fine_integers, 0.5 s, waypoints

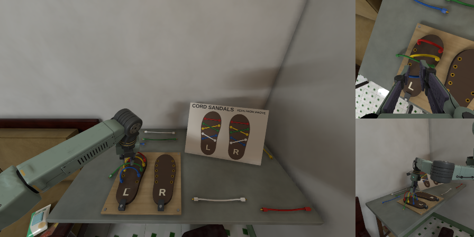R 626 259 132, 15 27 -95, 44 -88 -18, 23. Base. Camera 245 6 608, 84 6 -54, 7 -100 0
62611,25944,13224,-28189,-6273,-3111,2293,0,0,0

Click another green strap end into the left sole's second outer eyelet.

62036,29601,13225,-25197,-16321,-4146,2294,-21,-1,0
